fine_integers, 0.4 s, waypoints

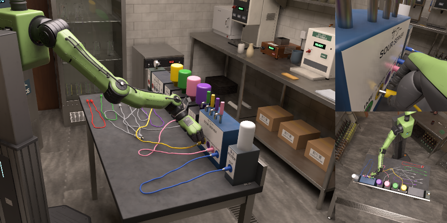R 361 -730 75, 29 -30 -91, -55 -83 10, 1, tips 7 35 123, 16 57 126, 7 45 63, -10 43 56. Base. Camera -892 -1215 845, 80 43 -42, 48 -87 4
36051,-72988,7534,27640,-7961,5520,150,680,3465,12319,1577,5743,12596,662,4486,6266,-985,4267,5573,0,0,0

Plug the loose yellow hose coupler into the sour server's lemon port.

36722,-73418,7754,27527,-8579,5722,0,1807,6216,11234,2195,2855,11148,655,4456,6314,-982,4252,5592,0,0,0
